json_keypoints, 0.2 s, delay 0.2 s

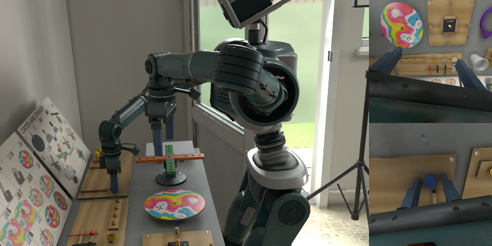R 501 -72 842, 2 0 -100, -18 98 0, 42. L 318 229 1108, 0 0 -100, 27 96 0, 110. Base. Camera 321 1279 1507, -5 -95 -31, -100 7 -3
{"right": {"points": [499.1, -72.3, 961.9, 506.4, -102.6, 842.0, 495.5, -41.6, 841.9]}, "left": {"points": [318.4, 228.9, 1228.1, 335.6, 291.3, 1108.0, 301.0, 166.0, 1108.2]}, "base": [0.0, 0.0, 0.000]}

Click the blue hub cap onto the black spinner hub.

{"right": {"points": [499.1, -72.5, 962.1, 502.7, -82.1, 842.1, 499.2, -62.4, 842.1]}}
